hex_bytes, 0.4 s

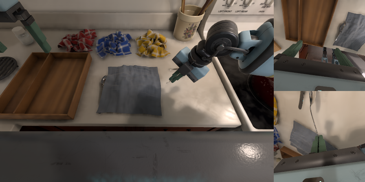R 149 382 304, -34 93 10, 65 32 -69, 2. L -299 198 264, -1 100 -1, 100 1 0, 110. Base. Head 0 57. Camera 1362, 0 84 54, 100 0 0

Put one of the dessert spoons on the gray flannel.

67678D8498E26F951DF9D800800800800800800000800800800800800
